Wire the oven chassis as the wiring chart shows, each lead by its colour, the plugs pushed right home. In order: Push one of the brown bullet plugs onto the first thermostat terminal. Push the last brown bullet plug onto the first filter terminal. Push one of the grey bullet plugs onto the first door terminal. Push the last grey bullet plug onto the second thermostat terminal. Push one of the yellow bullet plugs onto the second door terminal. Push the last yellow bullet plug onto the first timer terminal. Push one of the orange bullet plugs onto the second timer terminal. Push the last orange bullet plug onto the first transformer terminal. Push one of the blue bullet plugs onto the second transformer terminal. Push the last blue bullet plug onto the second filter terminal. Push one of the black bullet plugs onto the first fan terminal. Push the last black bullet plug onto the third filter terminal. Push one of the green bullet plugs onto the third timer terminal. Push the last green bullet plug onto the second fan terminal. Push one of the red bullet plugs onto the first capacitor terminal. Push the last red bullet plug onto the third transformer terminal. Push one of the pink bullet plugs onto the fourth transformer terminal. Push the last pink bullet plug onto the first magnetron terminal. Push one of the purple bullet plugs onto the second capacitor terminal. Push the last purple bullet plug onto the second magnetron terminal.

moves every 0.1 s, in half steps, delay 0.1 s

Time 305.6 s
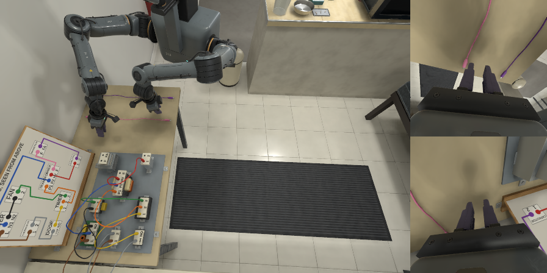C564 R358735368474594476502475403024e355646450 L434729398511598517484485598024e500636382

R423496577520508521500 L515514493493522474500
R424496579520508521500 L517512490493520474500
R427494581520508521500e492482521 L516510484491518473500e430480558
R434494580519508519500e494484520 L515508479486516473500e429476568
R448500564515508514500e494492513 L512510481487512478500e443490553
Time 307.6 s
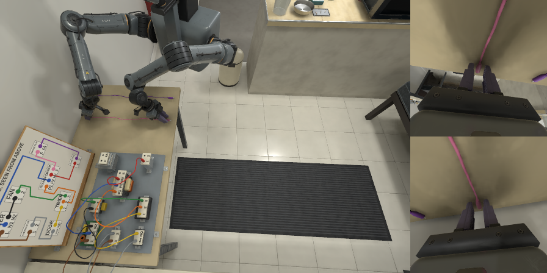C564 R329745399450586503495500400024e349646457 L441745393546589498505500600024e471637398

hold
hold
R500504500500500500476 L500502500500500500477
hold
hold
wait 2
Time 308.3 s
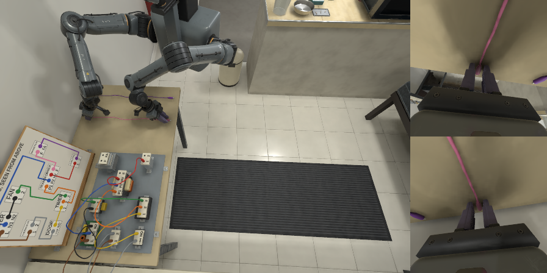C564 R329745399450586503494500400015e349647457 L441745393546589498505500600013e471638398

hold
hold
hold
R502492499 L500490500
R503478501 L498476501
R507458500 L493460500
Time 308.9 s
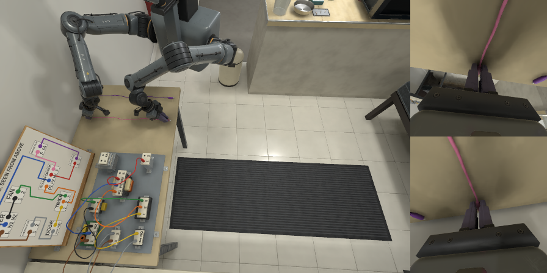C564 R329745399450586503495500400010e349647457 L441745393546589498505500600010e471638398

R511446498 L487448498500498500500
R505448492492510498500 L488446491498490504500
R496458489481520495500 L493452485496482509500
R493470485477522493500 L496462481495478515500
R496478481474522492500 L497470479495478515500
